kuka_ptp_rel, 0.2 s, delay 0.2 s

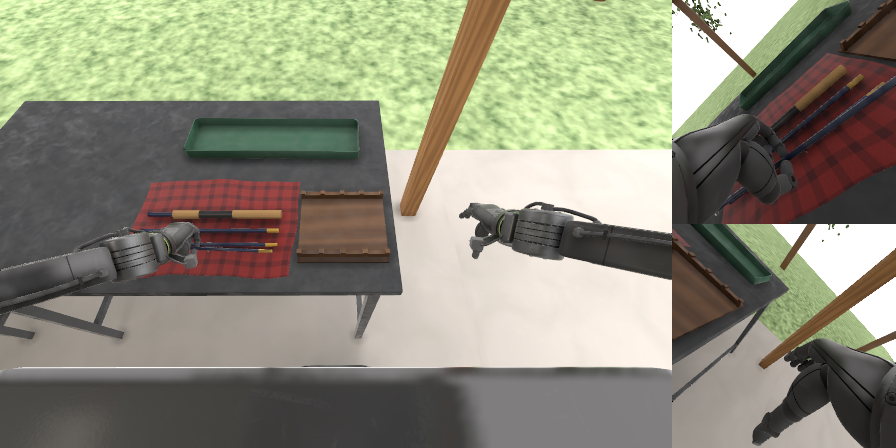R joints 77 76 -115 125 22 -47 80, 425 -296 112, 0 0 -100, 100 1 0, 81, tips 13 -10 103, 18 89 104, 3 90 105, -11 90 102, -24 88 86. L joints 38 78 -81 119 14 -44 79, 410 325 65, 1 0 -100, -100 -4 -1, 0, tips 14 -29 90, 16 -45 92, 6 -37 55, -9 -35 49, -18 -34 45. Torso joints 869. Base. Head 0 59. Camera 120 0 664, 51 0 -86, 0 -100 0

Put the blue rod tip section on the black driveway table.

R: PTP_REL {A1 0.00, A2 0.05, A3 0.00, A4 0.08, A5 -0.05, A6 -0.04, A7 0.02}
L: PTP_REL {A1 -0.06, A2 0.09, A3 0.02, A4 0.13, A5 -0.08, A6 -0.02, A7 0.08}
